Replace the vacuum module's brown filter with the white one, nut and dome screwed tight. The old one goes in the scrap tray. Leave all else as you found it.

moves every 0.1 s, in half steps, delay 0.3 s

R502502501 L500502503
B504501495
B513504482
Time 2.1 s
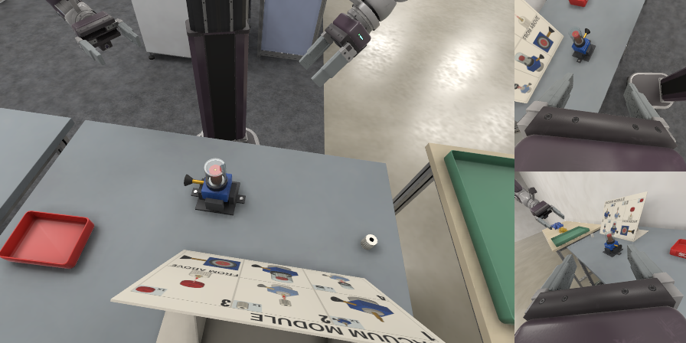C555 R426598408574507433432509427094e364529443 L541591383437573473487524596094e564487424

B524508465
R504502495 B535511450
B543513439
B548514434
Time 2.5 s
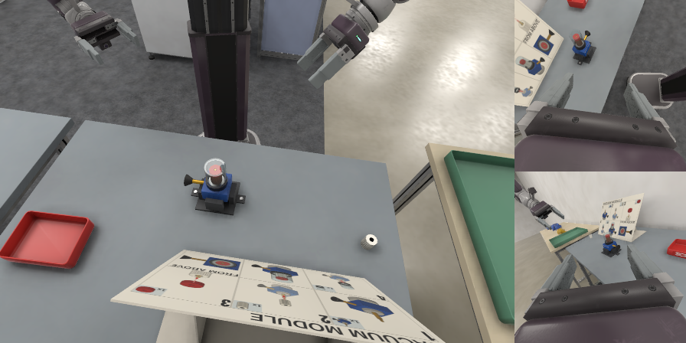C555 R424598407570507429428508431094e364529445 L537591377436573476492525597094e563487415

B548514433
B543513440
B535511450
B524507465
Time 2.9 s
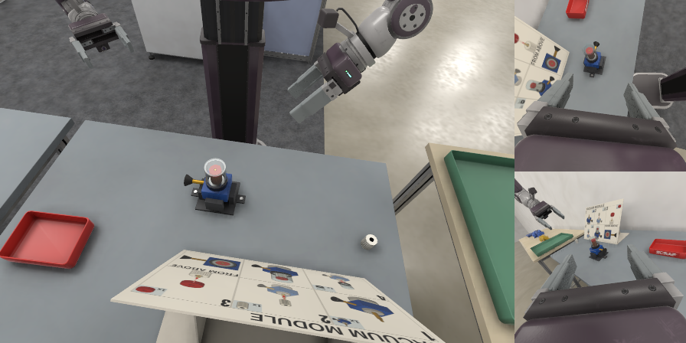C555 R419598399553508416415509447094e368529450 L524592345432573491513524596094e557487383

L501498508 B511503483
hold
hold
hold
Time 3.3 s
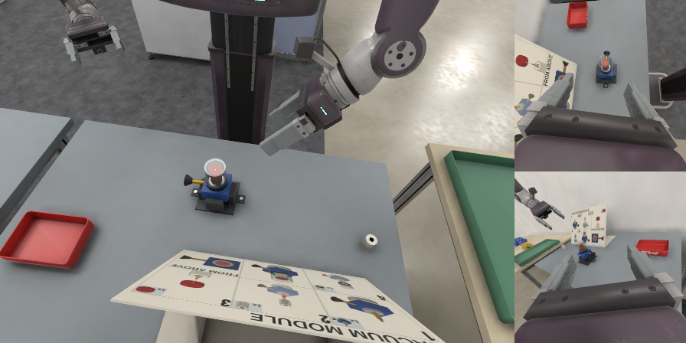C555 R416598397546508412411509455094e370529453 L516592334432573497521524595094e551487365

hold
hold
hold
hold
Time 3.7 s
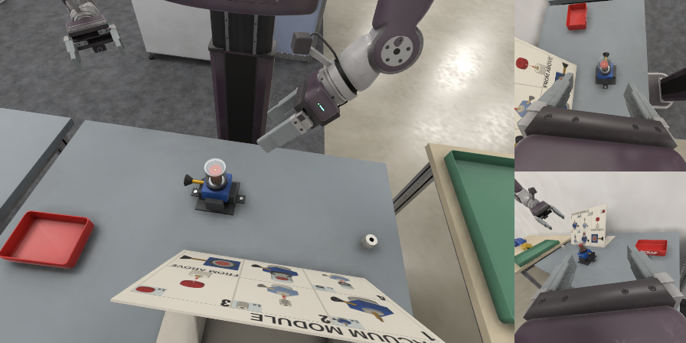C555 R416598398546507412411509454094e370529452 L516591336432573496521524595094e551487365

hold
hold
hold
hold
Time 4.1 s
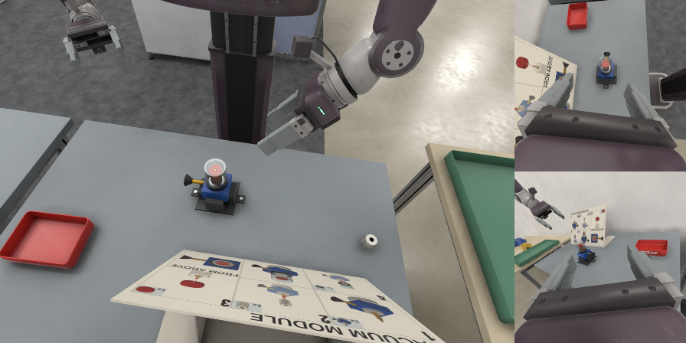C555 R416598398546507412411509454094e370529452 L516591335432573496521524595094e551487365

Re507492498
Re517490499 Le500498503
hold
R496506499502502504500e514488496 L500502503496508499500e500496500
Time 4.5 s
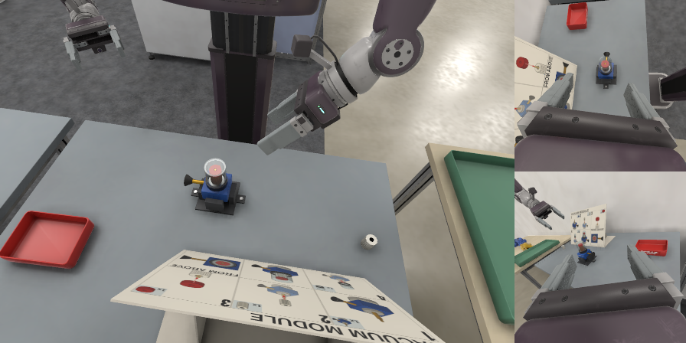C555 R416598398546508412411509454094e370529452 L516591335432573496521524595094e551487366

R484520492508506512500 L493506505488520495500
R469536484516510521500 L486510504477538494500
R451552477524514533500 L479514506468560491500
R438560477531516541500 L475516508461574491500
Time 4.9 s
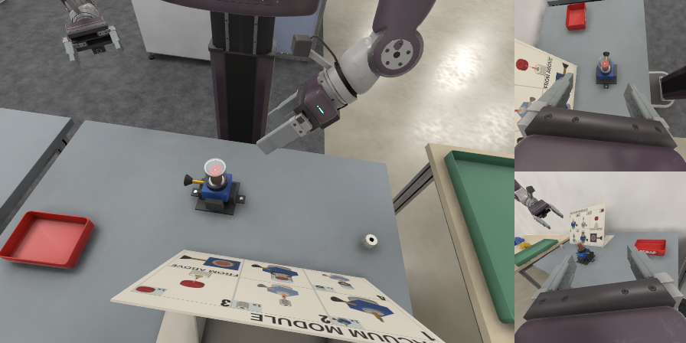C555 R414599397544511411410506456094e373527451 L515592336433574498527527592094e550487365

R432564485535516542500 L475518508455582491500
R431562495538516542500 L475518508455584494500
R434558504539514541500 L477518509457586495500
R437552513542510537500 L479520509459586497500
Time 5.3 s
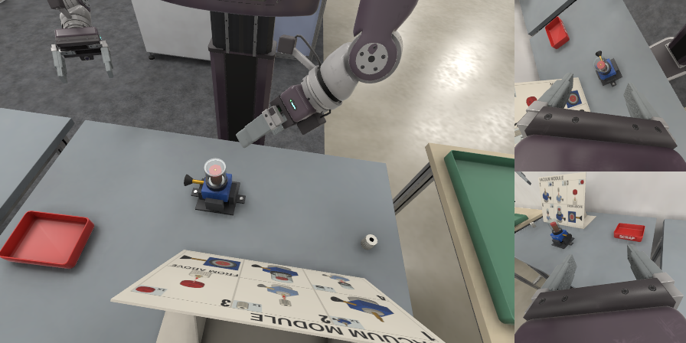C555 R402611392528539412407489465094e374522444 L510595337440580509569545556094e543489364

R438546518543510536500 L478520508460588498500
R444540523542508530500 L479520506462588499500
R450536529542508527500 L482520506463588500500
R459530533543506523500 L482520506463590500500
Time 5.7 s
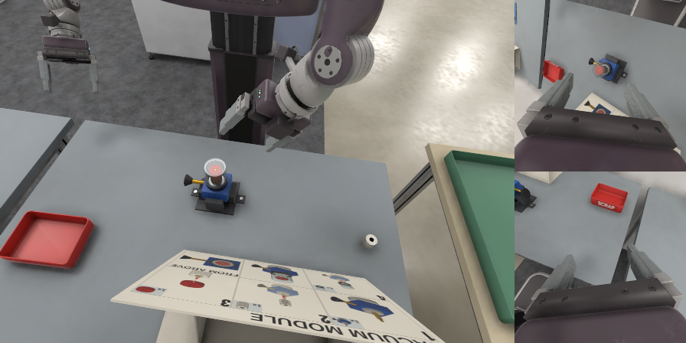C555 R388623393507567426410473467094e376516436 L504599338452586519586550488094e535491363

R466522537541506519500 L483520504465592502500
R472516537541506516500 L483518504467592501500
R480512536539506512500 L485520503470592501500
R492508535539504506500 L485522503472592502500
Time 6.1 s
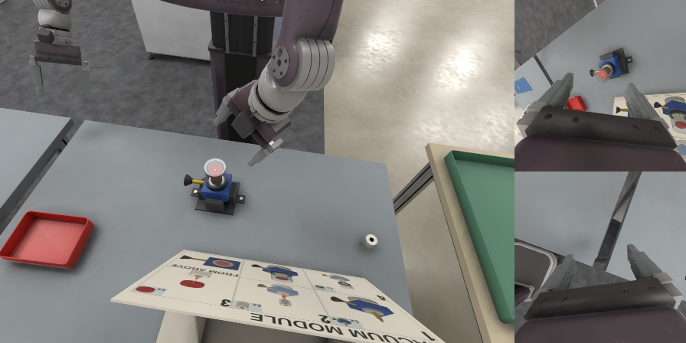C555 R378630400489587452414468461094e380512429 L500603339468592522548536420094e527493363

R500506534537504502500 L486522504473594504500
R508502530534506500500 L487520503473594504500
R518500525529506496500 L489520501475594502500
R526498519528506492500 L489520501476596501500
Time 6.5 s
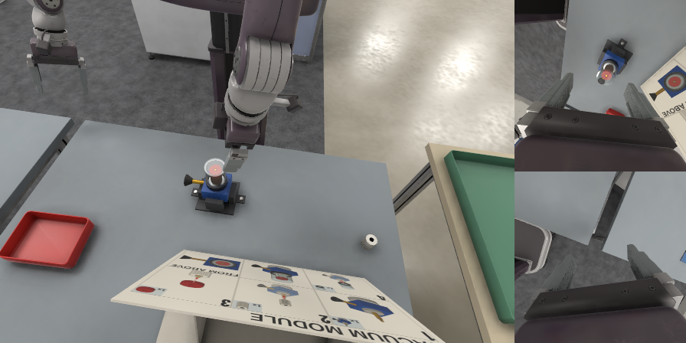C555 R375631406484595474414474457094e385508422 L496607339480596521491519402094e519495364

R534496513525506489500 L489520501477596502500
R543494505519506487500 L488520498479596500500
R549494497513506485500 L491522498480596499500
R553496490510506482500 L493520499483590499500
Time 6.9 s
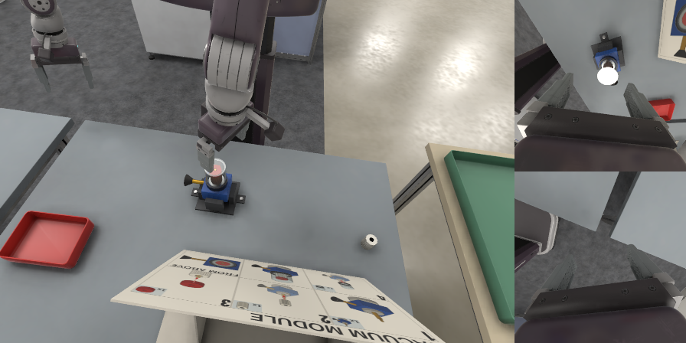C555 R381630411489599496411488457094e390505416 L493612339493599512422502437094e513497366

R557496482508506481500 L492516501486576498500
R559494474503508481500 L494512500488560498500
R562494466497508479500e555494499 L497510500493542499500e492498504
R564492457492506478500 L502506501496524499500e493496499
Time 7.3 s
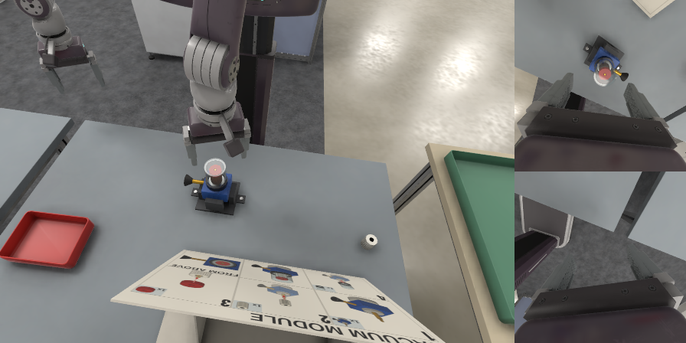C555 R392629408502600504408503461094e393503408 L491615338499600503400499495094e508499367

R565490445487506478500
R561490436481508479500
R559490429477508481500
R556488424473506483500
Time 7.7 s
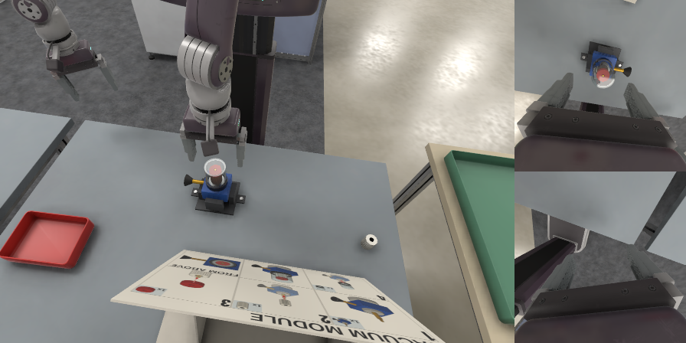C555 R404627399515599499407513465094e404503408 L490616338500600500401500511094e506499368

R554484417469506484500
R549480413466508487500e535504505
R545476409463508488500e528504498 Le500498500
R537474406461508491500e522502495
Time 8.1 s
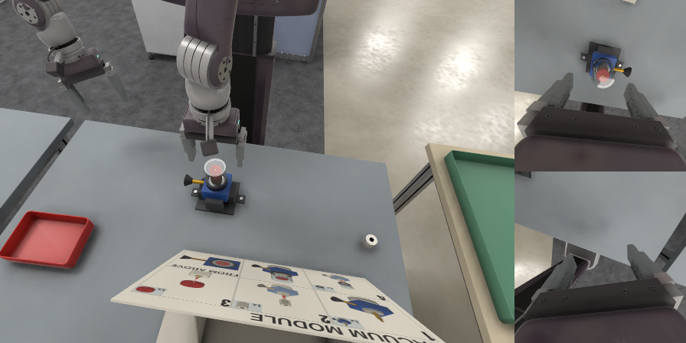C555 R417624380527594478408519467094e414505409 L490616338500600500401500510094e506499368

R530470405458508494500e522502492
R523466404454510498500e522504492 Le500498500
R517460408455510501500e520504488
R511460418458510504500e516502487
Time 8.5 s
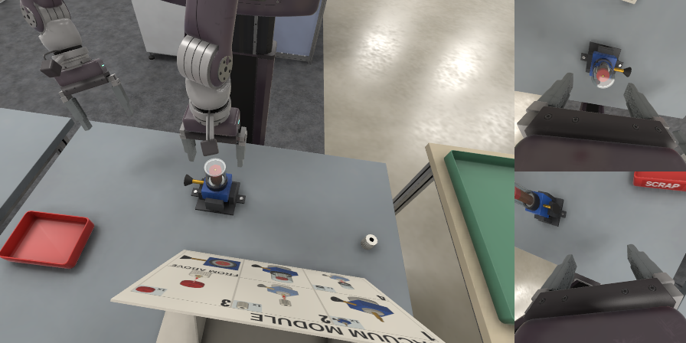C555 R425618360530583453407516467094e420506407 L490616338500600500401500510094e506499368

R504464430461510506500e513504487
R501470449469510506500e511504491
R499478467478508505500e506502492
R499486483486504504500
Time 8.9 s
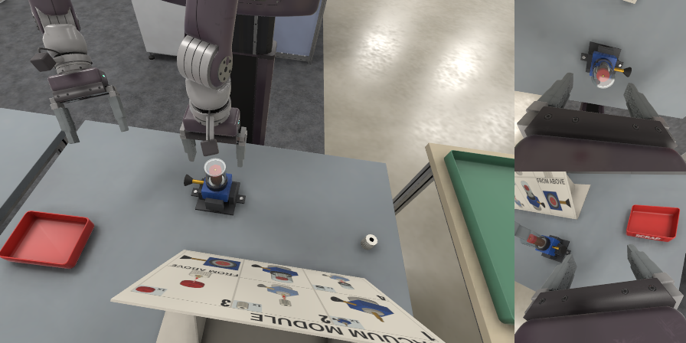C555 R427611343524566429404504471094e423507404 L490616338500600500401500510094e506499367

R500496494
hold
R502502501
hold
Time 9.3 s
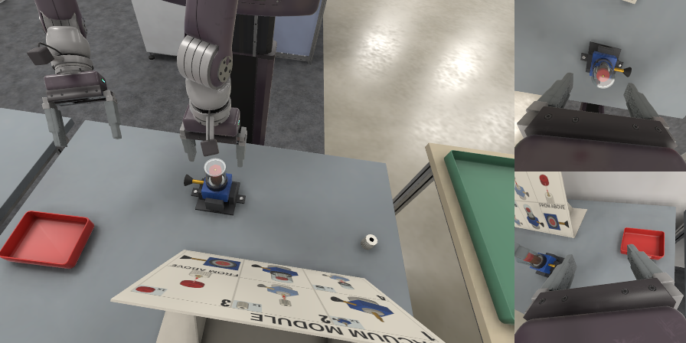C555 R427608340521561424404500473094e424508403 L490616338500600500401500510094e506499367

hold
L503502503
R505502504
L505502504
L503502503
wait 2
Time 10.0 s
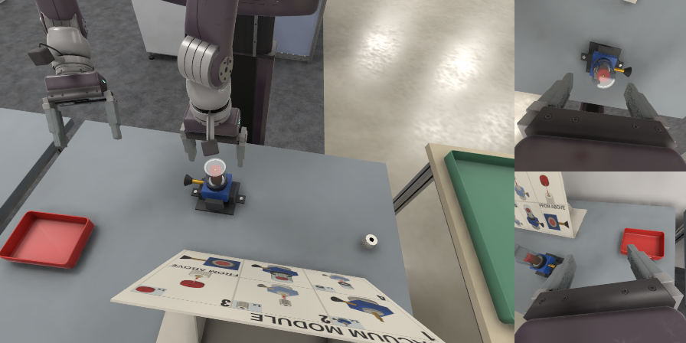C555 R427608340521561424404500473094e424508403 L491616338500600500401500510094e506499367

L497518503500502500500
L493536502500504500485
L493552499
L494558500499502502485
L499554502
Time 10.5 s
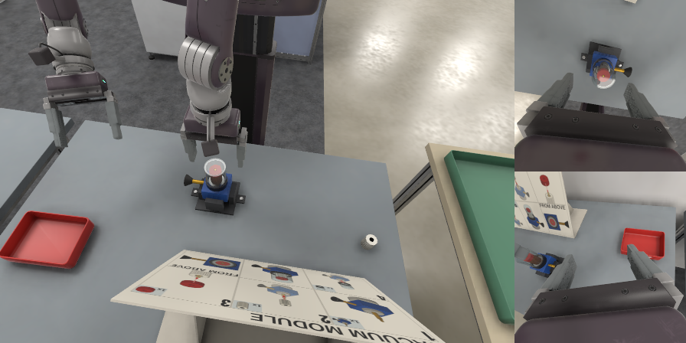C555 R427608340521561424404500473094e424508403 L490619338500600501401500511094e505502367

L502544501499500502495
L502532501
L503522503
L502512501
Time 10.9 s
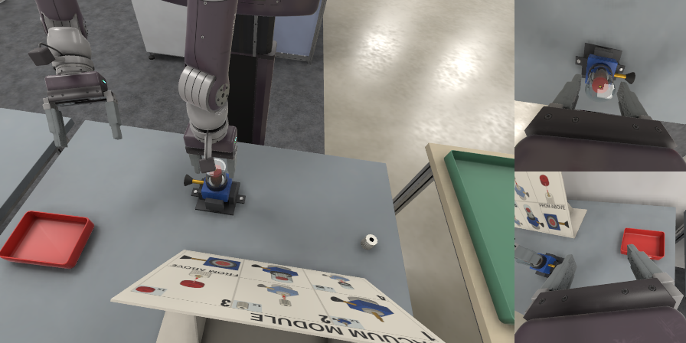C555 R427608340521561424404500473094e424508403 L489630338500600501401500512062e503512364

hold
hold
L502502501500500500460
L503502503500500500460
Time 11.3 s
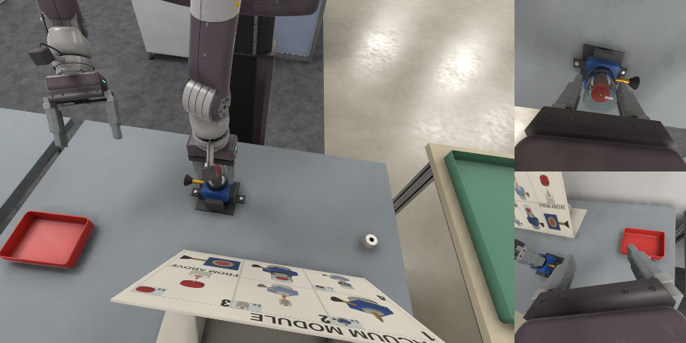C555 R427608340521561424404500473094e424508403 L489634338500600500401500512062e503514364

L503500503500500500460
L503500503500500500490
L502500501500492500490
L502500501500456500490
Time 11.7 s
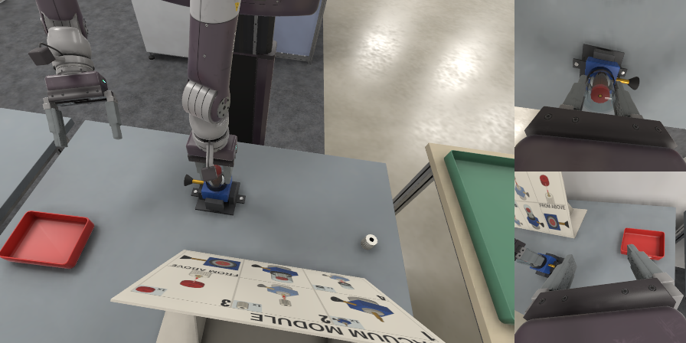C555 R427608340521561424404500473094e424508403 L489634338500600500401500512048e503514364

L502500501500418500500
L503500503500396500500
L503500503500392500500
L503500503500394500500
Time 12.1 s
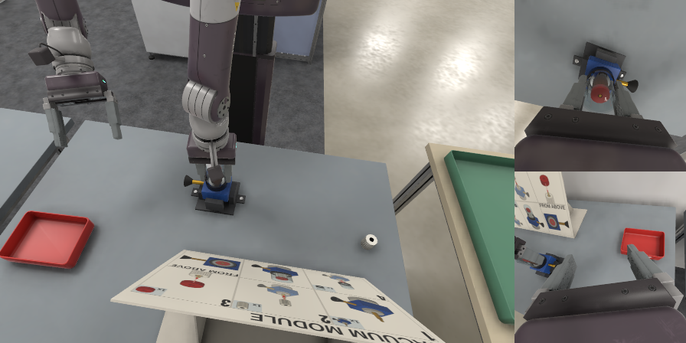C555 R427608340521561424404500473094e424508403 L489634338500600500402500482048e503514364

L503500503500394500500
L503500503500394500500
L503500503501394498500
L503500503501394498500
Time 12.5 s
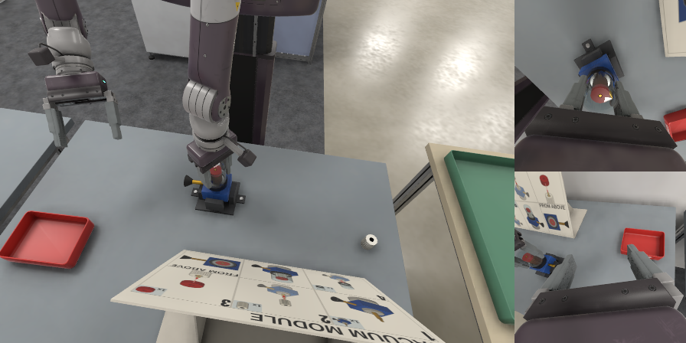C555 R427608340521561424404500473094e424508403 L489634338500600500444500417048e503514364

L503500503500394500500
L503500503501392498500
L502500501501392498500
L503500503500394500500
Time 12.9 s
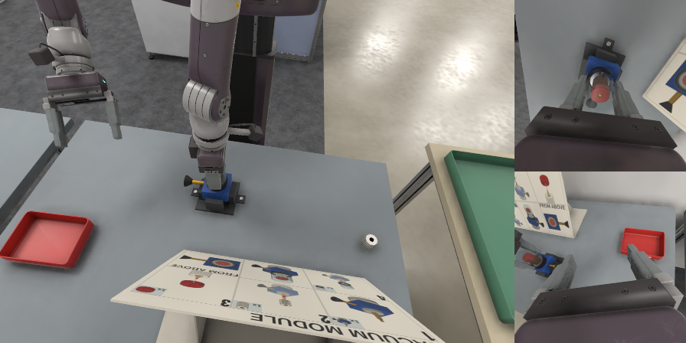C555 R427608340521561424404500473094e424508403 L489634338500600500519500402048e503514364

L503500503500394500500
L502500501501394498500
L502500501501394498500
L503500503500394500500
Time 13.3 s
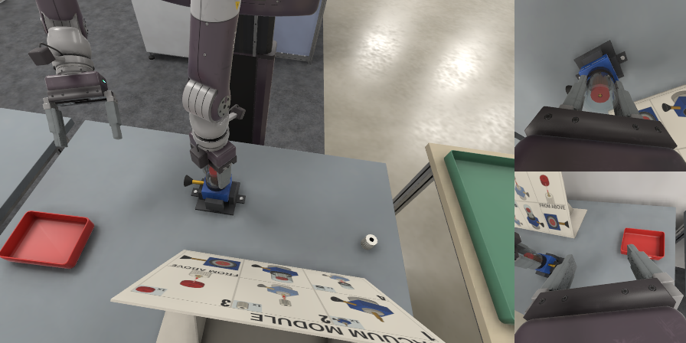C555 R427608340521561424404500473094e424508403 L489634338500600500589500454048e503514364

L503500503500394500500
L503500503500394500500
L503500503500392500500
L503500503500394500500
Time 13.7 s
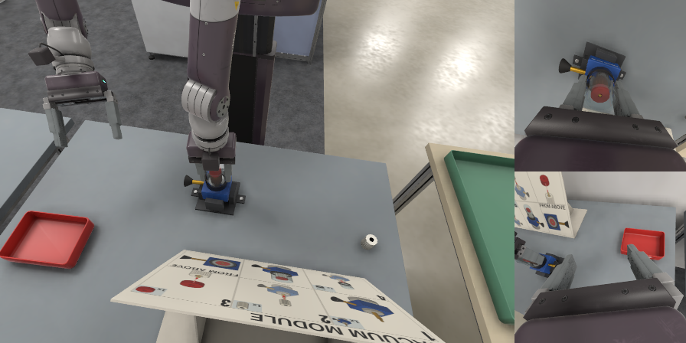C555 R427608340521561424404500473094e424508403 L489634338500600500598500520048e503514364

L503500503500394500500
L503500503500392500500
L503500503500394500500
L503500503500394500500
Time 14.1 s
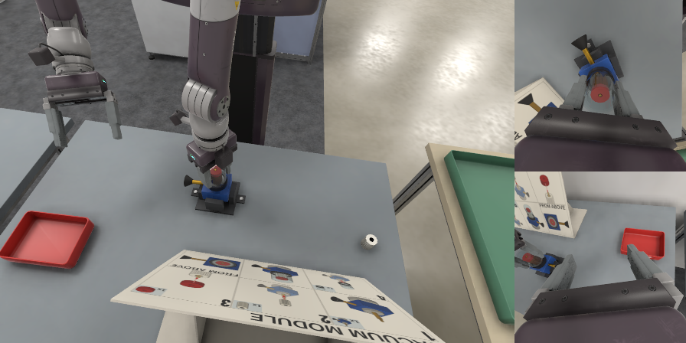C555 R427608340521561424404500473094e424508403 L489634338500600500554500584048e503514364

L503500503500394500500
L503500503500394500500
L503500503500398500500
L503500503500424500500
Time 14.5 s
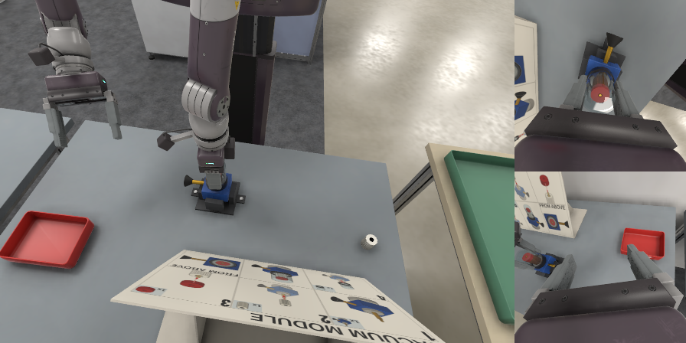C555 R427608340521561424404500473094e424508403 L489634338500600500478500598048e503514364

L503500503500454500500
L503500503500478500500
hold
hold
